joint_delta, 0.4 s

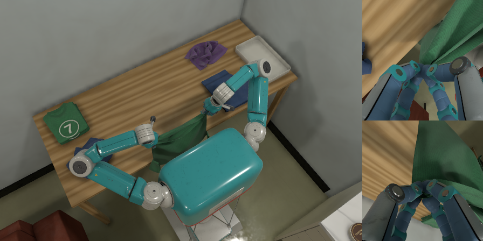R joints 97 63 -38 139 116 -99 15, 276 -161 1105, 25 14 -96, 0 99 15, 1, tips 0 -5 123, 5 0 124, 0 9 116, -10 0 123. L joints 94 59 -36 137 -66 102 14, 282 155 1105, 24 -15 -96, -3 -99 15, 0, tips 0 5 115, 2 0 121, 0 -6 125, -10 0 124. Torso joints 388. Base. Camera -265 328 2351, 40 -25 -88, -53 -85 0

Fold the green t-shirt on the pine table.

R458493469475439497450499t500533469i458500448m500475478r544500453 L483517440477446472439500t500486488i464500457m500544447r546500448 B500500500
